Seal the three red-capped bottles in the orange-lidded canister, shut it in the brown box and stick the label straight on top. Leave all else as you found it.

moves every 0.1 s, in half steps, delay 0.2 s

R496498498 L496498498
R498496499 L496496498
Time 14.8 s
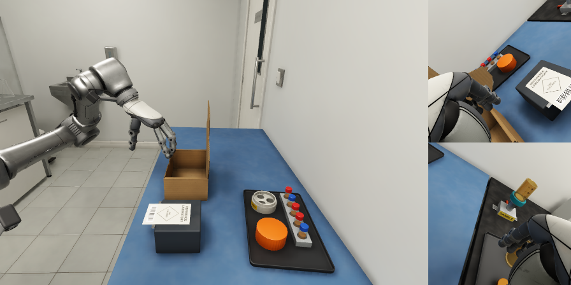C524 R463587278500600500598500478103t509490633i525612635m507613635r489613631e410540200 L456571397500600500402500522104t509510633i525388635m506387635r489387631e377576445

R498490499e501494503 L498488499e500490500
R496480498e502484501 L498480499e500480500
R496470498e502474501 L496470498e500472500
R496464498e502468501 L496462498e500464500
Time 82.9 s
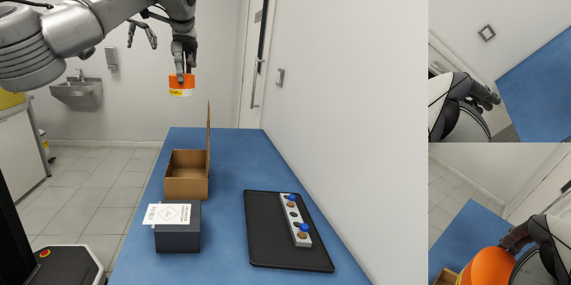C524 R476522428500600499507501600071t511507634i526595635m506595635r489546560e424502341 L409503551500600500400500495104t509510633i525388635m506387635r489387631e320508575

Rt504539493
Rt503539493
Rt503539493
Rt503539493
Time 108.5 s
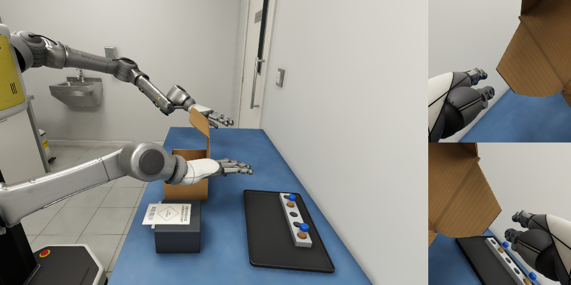C524 R503590376532593519580463547039t530605601i529655604m505666610r481657605e392560309 L498590481534593483416538539040t530395601i529345605m504334610r481344605e388532546

R465498508501502498500 L466498488501498498500
R463498504500510500500 L463500489500490500500
R462500511500520500500 L468498487500484500500
R464498516500524500500 L475498488500482500500
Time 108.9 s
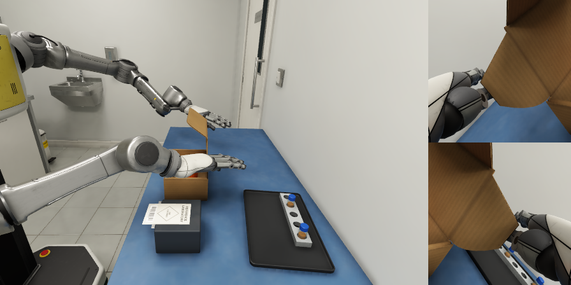C524 R498589380533593519581462545039t530604601i529655604m505666610r481657605e388565309 L493590477534593485415537538040t530395601i529345605m504334610r481344605e385535547

R465500523498524499500 L479498488500486500500
R464498525498524499500 L487498490
R463500527497522501500t500501499
R467498531497520501500 Lt500499498
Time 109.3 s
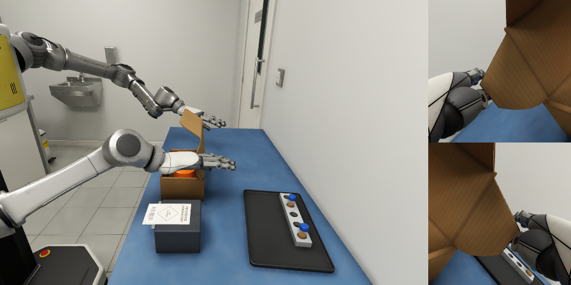C524 R491590382535593513587462530040t530604602i529655604m505666610r481657605e383576316 L488590476536593488411537527040t530396602i529345605m504334610r481344605e383539548

R471498533498518499500
R476498533498518499500t500499500
R479498534497516501500 L496498494503498499500t500499498
R484500534497514501500t500500499 L485500486503490499500t500499499
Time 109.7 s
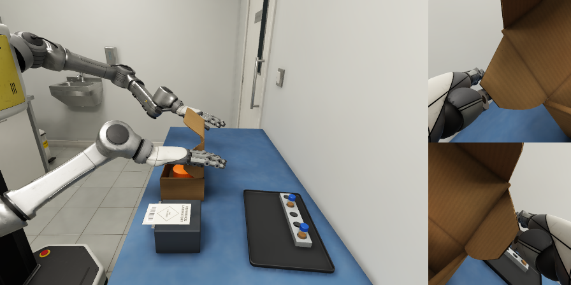C524 R484589388537592509591462517039t530604602i529655604m505666610r481657605e380583324 L488589475535593488411537527039t531395600i529345605m504334610r481344605e383539548

R489502532497514501500t500501499 L475500477502484501500t500499500
R492500531497512501500t501502498 L471500473502482501500t500500501
R493500528497510501500 L471498468503480499500
R495498520i501500500 L473496465501482498500t500500501e514520476
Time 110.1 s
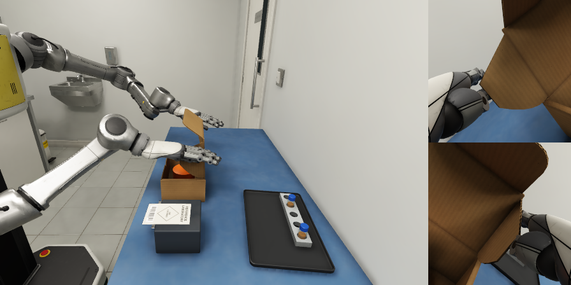C524 R481589395538593504592462507039t530604601i529655604m505666610r481657605e381586334 L485590473536593491409537520039t531395600i529345605m504334610r481344605e383543546

R497498510498500499500 L476496462502484501500
Ri503500500 L482498463502486501500t500501501
Rt500501499 L486498464502486501500
R496498503t500501499i502500500 L490498466502486501500
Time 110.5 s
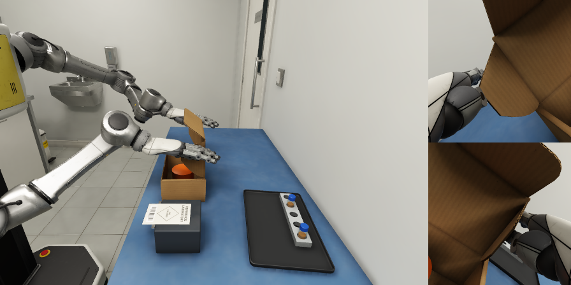C524 R481589397538593502593462503039t531605600i528655604m505666610r481657605e382586337 L480589467537593496408538508041t530396602i529345605m504334610r481344605e385548542

L494500466502488501500t500500499
Rt500501500 L496500467504488500500
Ri501499501 L496500471503490499500
L498498481502494501500t500501501
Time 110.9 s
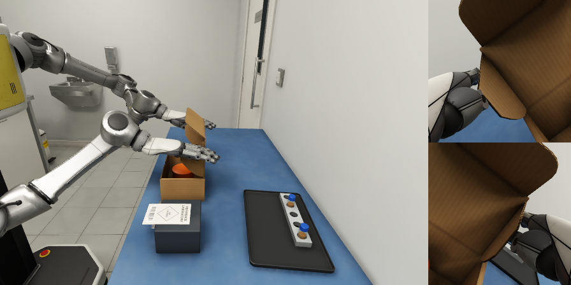C524 R481589398538593502593462503038t531605600i529655604m505666610r481657605e382586337 L478589460538593499407538499040t530395601i529345605m504334610r481344605e388552535

Rt500499501 Lt500502502
Lt499502503
hold
R496500503 L496500498
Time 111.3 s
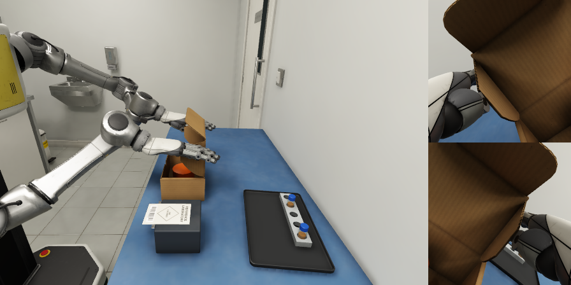C524 R481589398538593502593462504038t531605600i530654605m505666610r481657605e382586337 L478589457537593502407537495041t530396601i529345605m504334610r481344605e390553532

R495500506499498497500i500501500 L495500493501500498500t500499499
R489502508500498496500 L491500487t500498498
R483504507500496496500 L490500484502498496500
R477506507498496495500i502500499 L488500483t501497497e505504489
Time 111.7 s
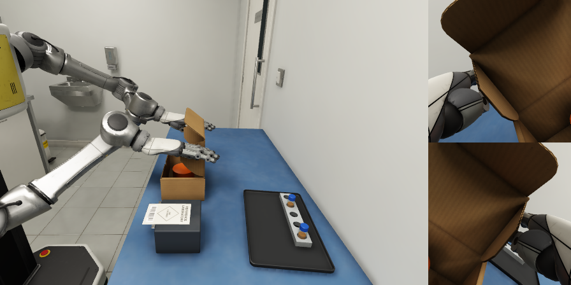C524 R480590398539592503592461504040t530605601i528656604m505666610r481657605e381587337 L477590457538592502408538495042t530397603i528345604m504334610r481344605e390554531

R471508504498494495500i503500500 L484500483502500496500t501497496i502500500e503504493
R469508501499492493500i504500499 L478502485502502496500t501496496i504500500
R467510500497490492500i505499501e474506472 L470504488503506495500
R466510497496488494500t500499501i506499501e475504468 L464506492502510492500
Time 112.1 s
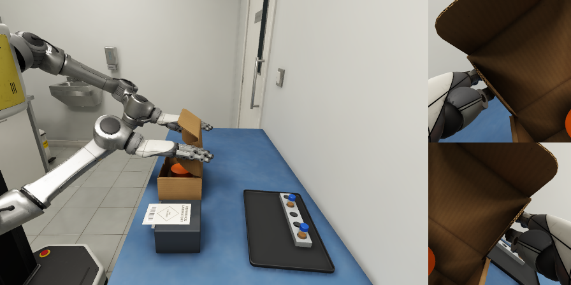C524 R475591398543590504590457505040t530605601i526657602m505666610r481657605e375590335 L475591455541591502409541493041t530396602i525345604m504334610r481344605e389556530

R467512495496486494500i506498502e473504467 L461508497503512490500i506501501
R467512495497486496500i507497503 L461512499504514491500i507501501
R467514495497486496500i507496504 L462512502504514495500
R467516495496486498500i508497503 L463514502504516497500i507502502
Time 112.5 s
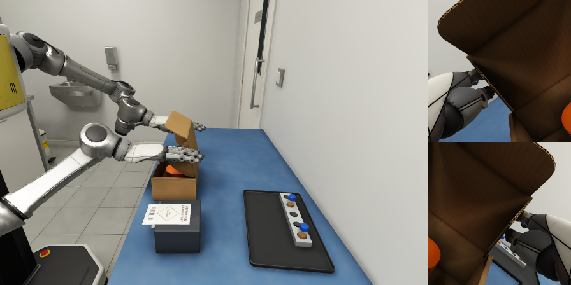C524 R469593397547588508587452511040t530604601i526656603m505666610r481657605e368592328 L468592455547588500412547497040t530395601i526344603m504334610r481344605e383559535

R468516493496486500500i508497504 L464514501504516497500i507502502
R469514494496488500500i508496504 L464514501504514497500e481494522
R469516496496490500500t500501499i507497504 L464514501503512499500i507502502
R469516496496490500500i506497503 L464514501504512502500i506502502
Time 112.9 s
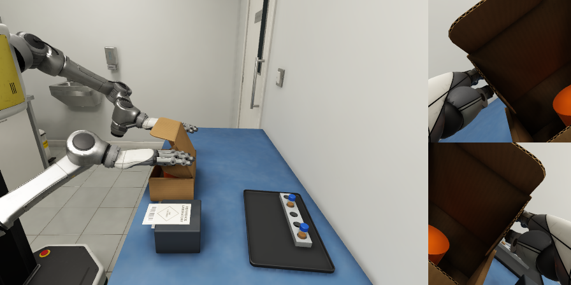C524 R463595395548587511586451517040t530604602i529655604m505666610r481657605e362592322 L461595456549587496413549505039t531394600i529345604m504334610r481344605e377560540

R468518498497490501500 L464516501504512502500
R468516498497492501500i505498502 L463516498504510500500t500500499
R470516499t500501499i505498502 L464516496
R471516500496496500500 L467516495t500501500i504501502
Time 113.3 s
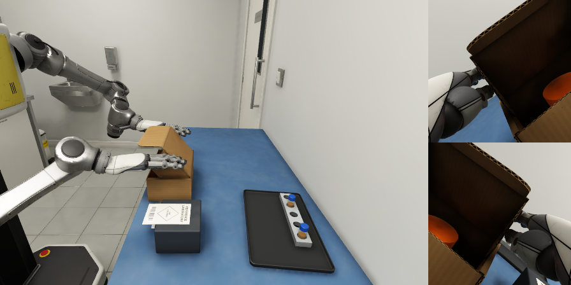C524 R457598394547587514585451521039t530604602i530654605m505666610r481657605e355593319 L453598457548587493413549510038t531394600i530345605m504334610r481344605e372560544

R471516500i504498502e485500489 L469516496504504502500t500499499i503501502e491504505
R473514500t500501499 L471516495t500499500e494502504
L482510496i502504504
R493502501t500500499i503500500 L492504498t500500501i502505505
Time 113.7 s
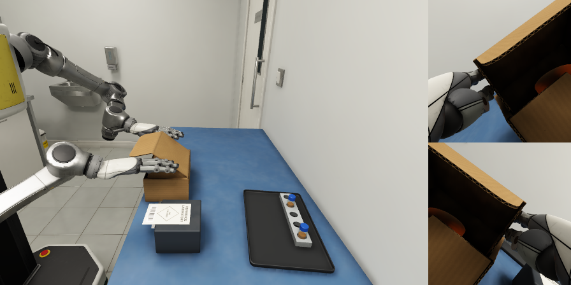C524 R451602393547587514584451522039t530605601i530653606m505666610r481657605e350594317 L447602457548587493413549511039t531395600i531344604m504334610r481344605e369562545

R499500493t500501499i503500499 L497502507t500501501
R499498484 L497500516i502500500
R498492477497498501500 L497494525i501499498
R500484473498498504500t500499500i500500499 L495486533501502503500
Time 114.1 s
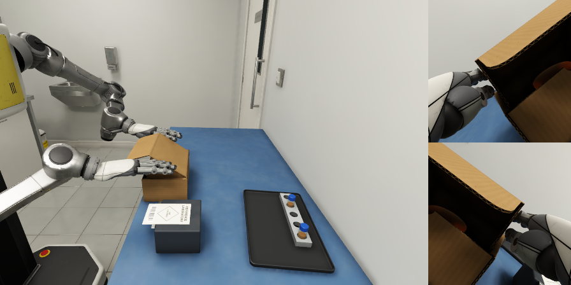C524 R451602392547587513584451522038t531605601i532653606m505666610r481657605e350593315 L447602458548588493413548512038t530395601i532347607m504334610r481344605e367562546

R502468468i498501499 L497476543502500505500i498498498
R502454463497500505500t500499501i496502499 L497470547501500507500e494446537
R502448463497500505500i497501500 L496468545501500507500i498499499
R501448465497500505500i498500500 L497474539501500507500
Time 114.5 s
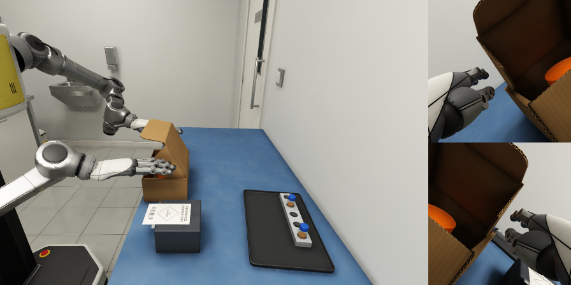C524 R451596385544589513585454524039t530604601i531655604m505666610r481657605e352588308 L446598467545589493412545513040t530396601i530345604m504334610r481344605e365554553

R499454469497500505500 L497484521i499500500
R499464475
R501478485499500502500
hold
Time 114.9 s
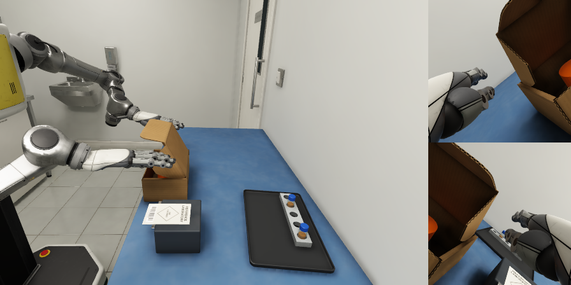C524 R452587379541590511587457524039t530604601i529655604m505666610r481657605e356581301 L446595472542591493410542513040t530396601i529345604m504334610r481344605e363548557

hold
hold
hold
hold
Lt497511511i499506507m501504503
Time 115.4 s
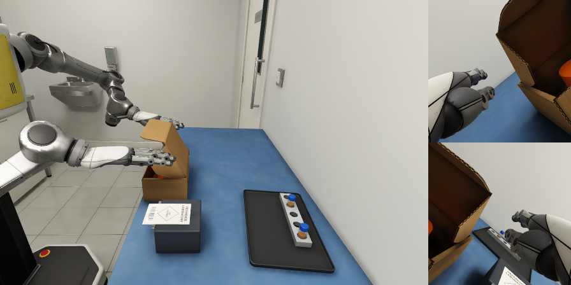C524 R452586378541591511587458525039t530604601i529655604m505666610r481657605e357580301 L446595472542591494410542513040t530396601i529345604m504334610r481344605e363548557

Lt490543530i498518518m501513512r502507507
Lt484580535i497528523m502529520r504517516
Lt483593522i497536523m501538519r506531521
Lt487575504m501536513r506528516
Lm500523505r504521509
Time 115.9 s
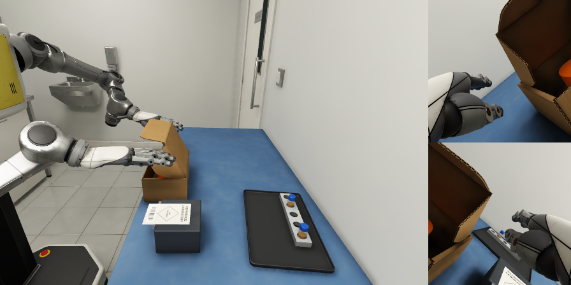C524 R452586378541591511587458525039t530604601i529655604m505666610r481657605e357580301 L446595472542591494410542513073t518451635i526367625m506356627r484355617e363548557

Lt497518496m500512502r502514505
hold
Ri500500501 Lr500505501
Rt497489511i499494507m500497503r500497503
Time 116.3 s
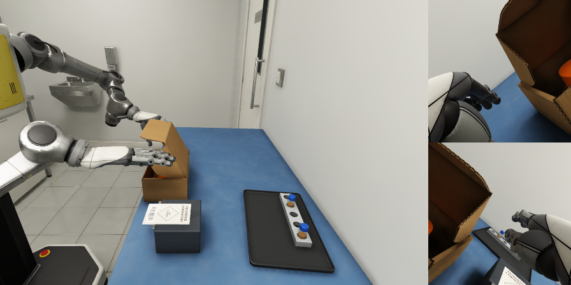C524 R452586378541591511587458525039t530604601i529655604m505666610r481657605e357580301 L446595472542591494410542513104t509509633i525387635m506386635r489384631e363548557

Rt490457530i499485515m501484513r501474518
Rt484420535i498469524m501467521r504418519
Rt483407522i498469521m502455520r507395479
Rt487425504m501467512r507420448
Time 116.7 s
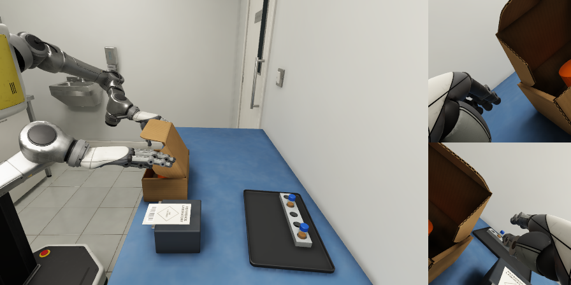C524 R452586378541591511587458525053t525581622i528645615m505655619r482640619e357580301 L446595472542591494410542513104t509510633i525388635m506387635r489387631e363548557

Ri499486507m501480505r504469449
Rt497482496m500493501r501496477
Rr500500493
R502498501500498500500t500501500i500494502m500497500r500500498 L498492499t501496501i500503501m500502500r500503500
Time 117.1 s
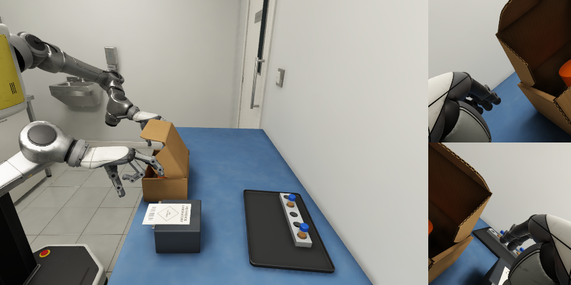C524 R452586378541591511587458525103t509494634i526616634m507615636r489544575e357580301 L446595472542591494410542513104t509510633i525388635m506387635r489387631e363548557

R520498505501488498500t501506501i500491501m500494500 L494464499t501493501i500507501m500506500r500506500
R540496508503476499500t501509501i500489501m500491500 L491434500t502490501i500510501m500509500r500509500
R555494511503468499500t502510500i500490500m500490500e550442469 L489412499t502490500i500510500m500510500r500510500e518446513
R564492515504462497500t501509500i500491500m500489500 L488400497t502491500i500509499m500511500r500511500e521436512
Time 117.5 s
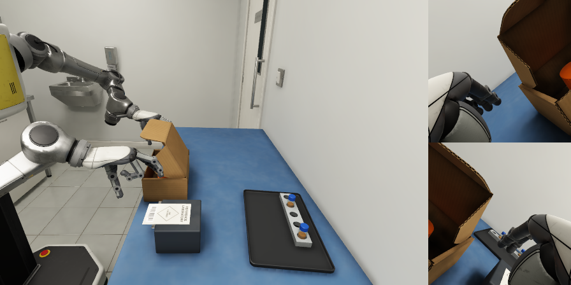C524 R455586379540590514585457530096t509495634i526606636m507609636r489544572e360577298 L445590472542591493410542513096t510504634i525393636m506391635r489392631e364544559

R566492514502460496500t501508500i500491500m500489500 L486392498t501491500i500509500m500511500r500511500e519432511
R562492514504464497500t500499500i500502500m500499500 L486400498t502491500i500509500m500511500r500511500e516438508
R542492509504474497500t500509500i500498500m500496500r500500498 L491430496t502490500i500510500m500511500r500511500e515458501
R523494507504484497500t500499500i500500499m500498500r500500499 L495460491502498501500t501492500i500509500m500505500r500505500e520478494
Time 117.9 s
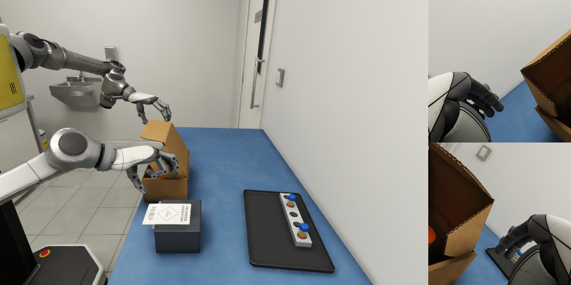C524 R469585383536590525574456551072t511506634i526594636m507595635r489544572e374562293 L443569472542591494410542513071t511493634i525406636m506405635r489405631e367530562

R513496504501490498500t500501499i500498499m500495499r500500501 L498474490t500498500i500503500m500505500r500505500
R513498504500492500500t500501500i500498500m500497500r500500501 L499476488t500498500i500503500m500503500
R514498507501490498500t500509499i500496500m500495499r500500499 L501476489499498502500i500503500m500502500
R513500506501490498500t501523498i499488500m500489499r500500497 L501476485499500502500t500490499i500508499m500503499e519504487
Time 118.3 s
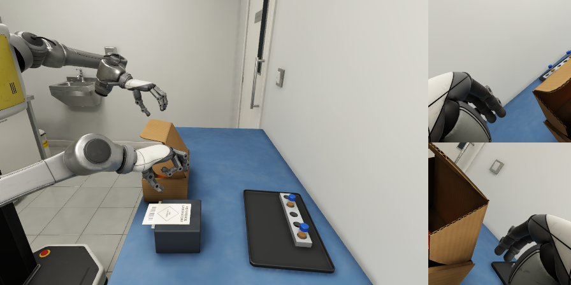C524 R474585384534589530567455559070t511507634i526594635m507593635r489544571e379555292 L442560470541591495410542513054t513485634i525414636m506413635r489414631e371527560

R513498506500490500500t500500499i500499500m500501500r500500501 L501472470501504498500t500499500i500500499m500501500e516598461
R514500509500490500500t499493500m500504501r500500502 L501474480501500498500i500498500e501694423
R523510526503480499500r500500502 L511484472500490504500e532666396
R533520547503470499500 L522488440500484509500e580576388
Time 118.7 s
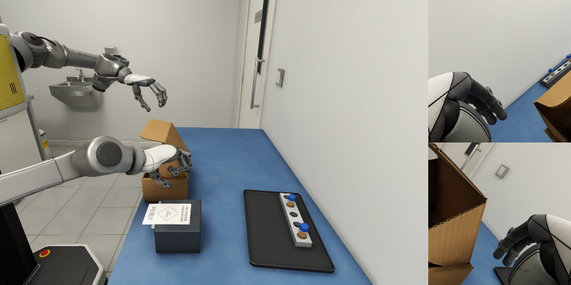C524 R477585386532589533562454564053t513518633i525588636m507588635r489543571e383549292 L443554465541591494410542514046t514480634i525419635m506416635r489415631e373546552

R530522543500472500500t500499500 L527490424501486507500e590518399
R517524530500482500500 L521496437502490505500
R502524528500486500500 L514498451500492504500
R494524535500486500500 L511496454500494504500
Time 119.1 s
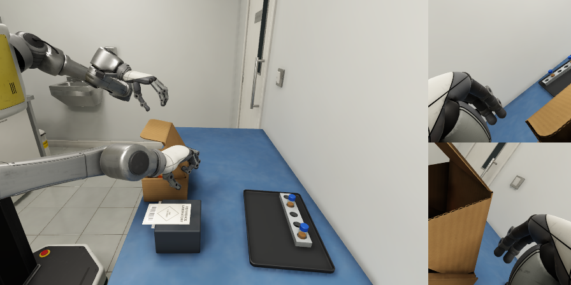C524 R484590395525588539549453573065t512510634i526591636m507591635r489544572e398533298 L448553454536593497407536505050t513483634i525416636m506416635r489416631e389555532

R496530527498490499500e557426556 L519498442500492504500
R492544516498494499500e539470548 L530500419501488507500
R487550509499496502500e522508533 L533502403500488509500
R485544504e506524516 L529502403501490507500
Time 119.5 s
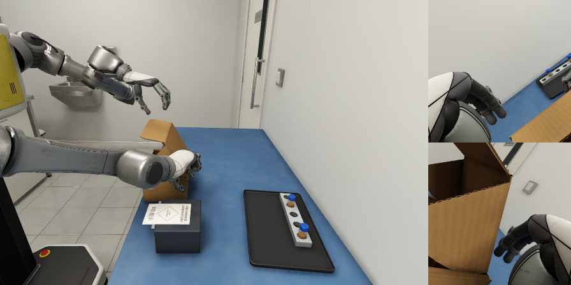C524 R483597400523588541543453577065t512510634i526591636m507591635r489544572e409520308 L452553442532595500405532499050t513483634i525416636m506416635r489416631e399555515

R486530502 L516502419500494504500
R489510504 L506504441
L500504467
hold
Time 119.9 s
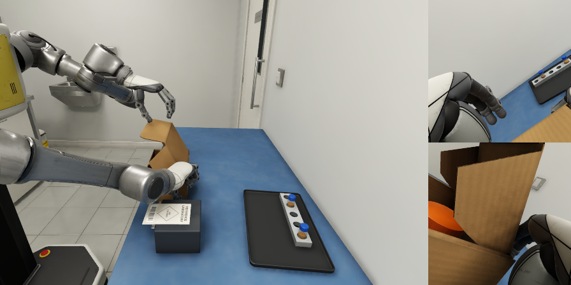C524 R482605400521588542542453578065t512510634i526592636m507591635r489544572e409524309 L457554423527596503404527493050t513483634i525416636m506416635r489416631e407553496

hold
hold
L497498501500498500500
Ri500499500
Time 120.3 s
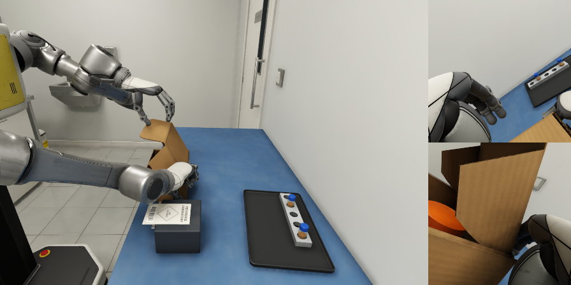C524 R482605401521588542542453578065t512510634i526592636m507591635r489544572e409524309 L458555420527596502404527493050t513483634i525416636m506416635r489416631e407553495

R495498502
hold
hold
hold
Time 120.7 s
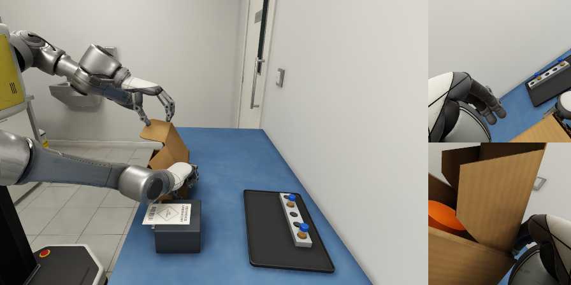C524 R481605401521588542542453578065t512510634i525592636m507591635r489544572e409524309 L458554420527596503404527492050t513483634i525416636m506416635r489416631e407553494

R493496505 L497496505
hold
hold
hold
L496510505
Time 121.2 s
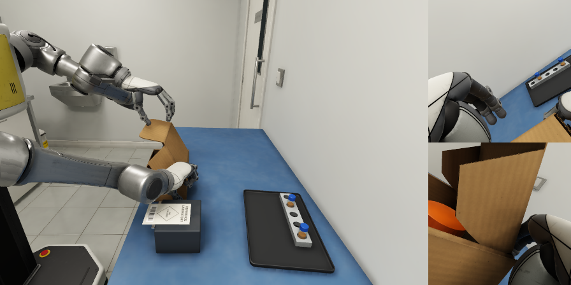C524 R481605401521588542542453578065t512510634i525591636m507591635r489544572e408524309 L458554420527596503404527493050t513483634i525416636m506416635r489416631e407553495

L495522506499500497500
R496498505 L491526505e490514515
Ri501500499 L486526502499500497500
L482526500499500497500
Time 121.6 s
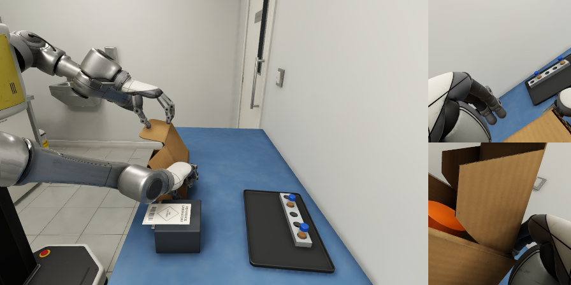C524 R481605401521588542542453578065t512510634i525591636m507591635r489544572e408524309 L457558421528596502404528492050t513483634i525416636m506416635r489416631e406555496

L482524500500500496500
L482524500
Ri500500501 L484526501501500498500
L490528502499500497500
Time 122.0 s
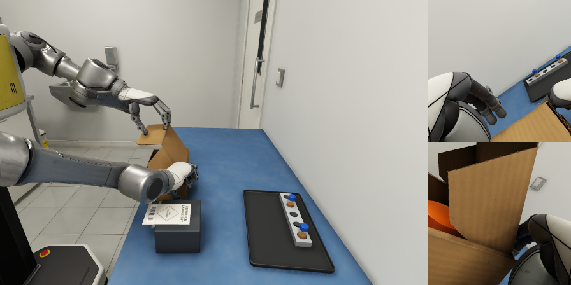C524 R481605401521588542542453578065t512510634i526591635m507591635r489544572e408524309 L454564420530595502405531492050t513483634i525416636m506416635r489416631e403559498

L496528503500500496500
L501528503500500496500
L501528503500500496500t500500499e492506512
L501530503500500496500
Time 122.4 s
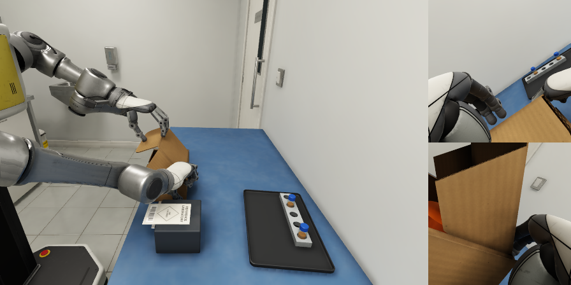C524 R481605401521588542542453578065t512510634i526592636m507591635r489544572e409524309 L453570420533594502406533492050t513483634i525416636m506416635r489416631e400563499

L501530503500500496500
L503530504501502494500
L501530503501502494500t500498500
Ri500499500 L501530503501500494500t500497501m501500500
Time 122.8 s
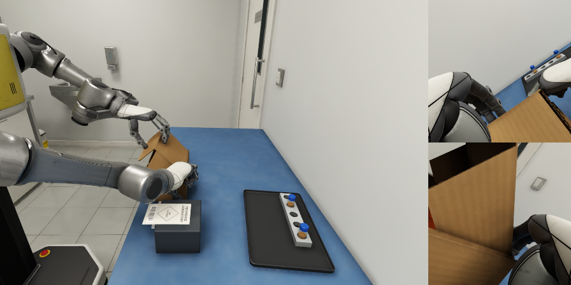C524 R481605401521588542542453578065t512510634i526592636m507591635r489544572e409524309 L454576420536593503407536493052t513484633i525416636m506416635r489416631e398565501

L504530502500500491500
L505528503500500487500t501496501
L505524503502500481500t501496500m500501500e492506512
L499524502502500481500t501496500
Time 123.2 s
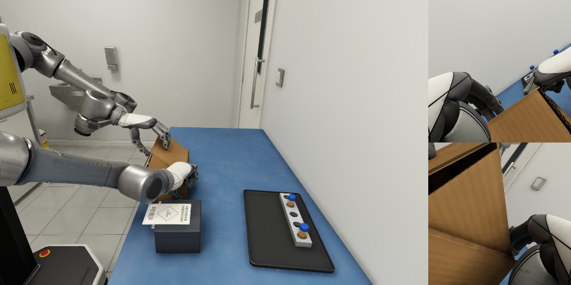C524 R481605401521588542542453578065t512510634i526592635m507591635r489544572e409524309 L455582420542591503410542493052t513484634i525416636m507415635r489416631e396568502

Ri500499500 L490522502501500485500
L490514502500500491500
hold
L499502502m499501500
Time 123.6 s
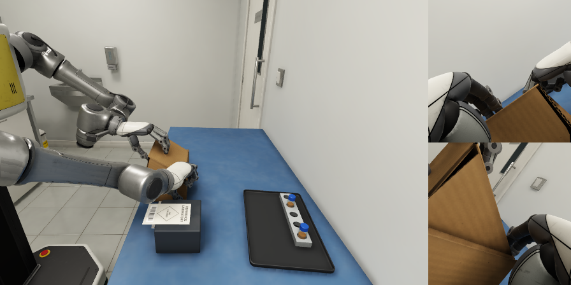C524 R481605401521588542542453578065t512510634i526591635m507591635r489544572e409524309 L454586420552586504415552494051t513482634i525415636m507415636r489416631e394570503

Lt500497499
hold
L499500502499500502500t500499499i500500499m500500499r500498500
L493500501498500513500t500503500i500496500m500496500r500495500
L487502500498500523500t499503500i500496500m500495500
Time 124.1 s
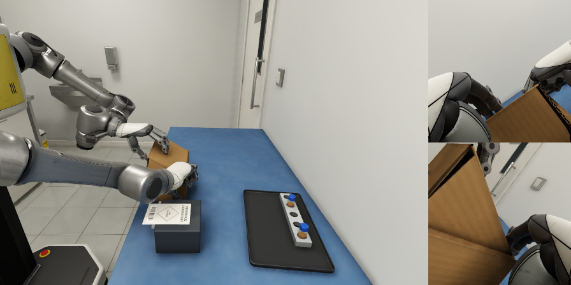C524 R481605401521588542542453578065t512510634i526591635m507591635r489544572e409524309 L454586420552586504415552494051t513483634i525415636m506415636r489415631e393570503

L482506500498500532500t499503500i500497500
L480508499498500537500e506496492
L485510499497500539500e509494491
L488512501497500539500m500503499e508496488
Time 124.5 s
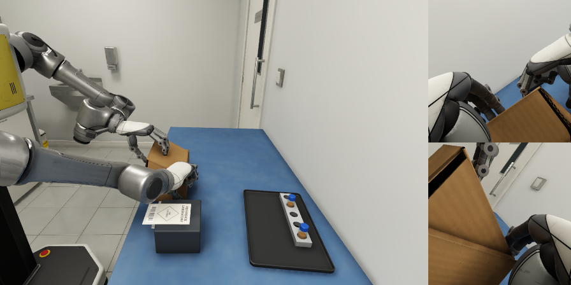C524 R481605401521588542542453578065t512510634i526591635m507591635r489544572e409524309 L451588420535594503407535493061t513486634i525409635m506408635r489411631e394570502

L491516500497500534500i500502500e505498489
Ri500501500 L493518501497500530500m500505499
L495520502499500521500m500505500
L497520501500500513500
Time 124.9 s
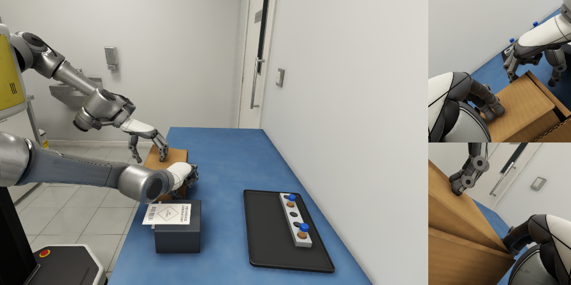C524 R481605401521588542542453578064t512510634i526591635m507591635r489544572e409524309 L448591420509600501401509493062t512487634i525410635m506408635r489411631e395570499

L497514501499500506500i500502500
Lm500499501
Li500503501
Li500504501
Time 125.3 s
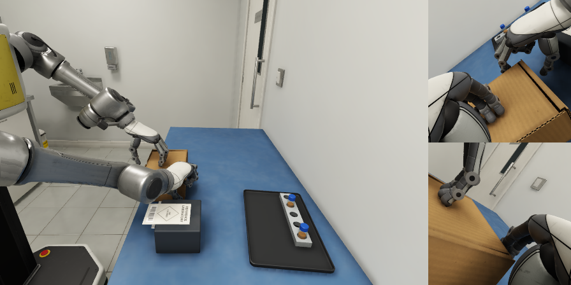C524 R481605401521588542542453578065t512510634i526592635m507591635r489544572e409524309 L447594420501600500400501493060t512487634i525409635m506412635r489411631e395570499

R498494504t500503500i500498500m500498500 Lm500498501
R498470504t501506500i500495500m500495500 Li500504500
R499444502499500497500t501509500i500492500m500491500 L499506502
R498430499t502510501i500490500m500490500 Li500505500m501497501
